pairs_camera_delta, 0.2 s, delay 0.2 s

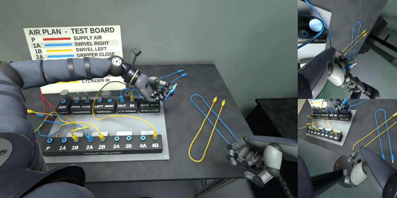R 209 174 343, -64 77 6, -23 -26 94, 13, tips 17 27 107, 18 67 107, 6 43 75, -10 40 66, -21 39 59. L 87 -26 513, 86 24 -45, -27 -53 -80, 1, tips 18 -34 106, 19 -56 108, 6 -45 63, -10 -43 56, -22 -42 50. Base. Head 26 49. Camera 527, 0 -66 -75

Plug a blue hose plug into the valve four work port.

R: position x=+0 y=+0 z=+0 grip=-1 thumb thumb_x=+0 thumb_y=+0 thumb_z=+0 middle middle_x=+0 middle_y=+0 middle_z=+0 ring ring_x=+0 ring_y=+0 ring_z=-1 little little_x=+1 little_y=+0 little_z=+1 | L: position x=-27 y=+12 z=-24 rotation rx=-26.1 ry=-9.2 rz=-4.0 grip=-1 thumb thumb_x=+0 thumb_y=-9 thumb_z=-4 index index_x=+1 index_y=+9 index_z=-5 middle middle_x=+0 middle_y=+0 middle_z=+0 ring ring_x=+0 ring_y=-1 ring_z=-1 little little_x=+1 little_y=+0 little_z=+1 | base forward=+0 left=+0 turn_left=+0.0
